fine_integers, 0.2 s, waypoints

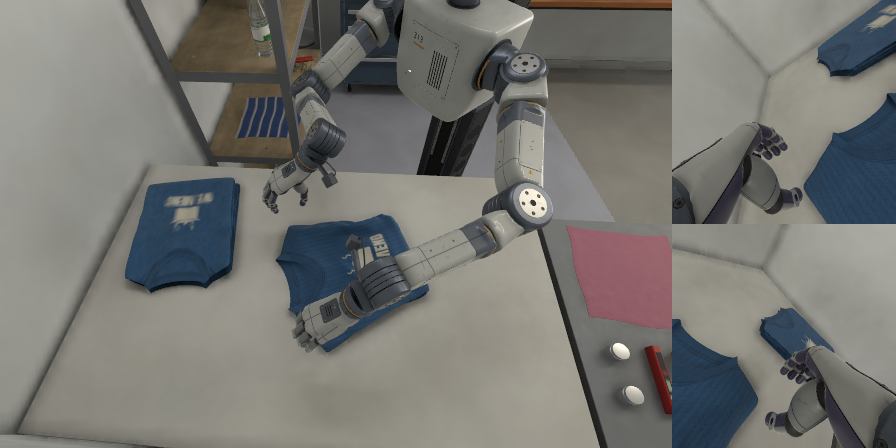R 630 37 924, 6 -2 -100, 94 -34 6, 57, tips 15 11 125, 21 83 125, 4 83 125, -12 83 121, -28 85 109. L 745 350 925, 5 -2 -100, -94 35 -6, 57, tips 15 -11 124, 21 -83 125, 4 -83 125, -12 -83 121, -28 -85 109. Base. Camera 827 541 1641, -31 -45 -84, -80 60 -2
63024,3684,92384,25325,17710,534,5747,1487,1054,12455,2085,8282,12542,434,8321,12504,-1237,8329,12147,-2770,8548,10920,74458,35003,92481,-17751,25515,-752,5712,1495,-1095,12398,2069,-8318,12496,411,-8296,12500,-1230,-8331,12146,-2772,-8536,10903,0,0,0

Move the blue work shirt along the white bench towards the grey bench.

64528,3592,90327,25431,17967,343,5813,1489,1032,12476,2081,8353,12508,438,8336,12506,-1233,8333,12143,-2764,8565,10916,75646,35337,90348,-17933,25522,-442,5705,1484,-1105,12398,2067,-8320,12486,414,-8292,12505,-1227,-8335,12142,-2738,-8518,10877,0,1,0
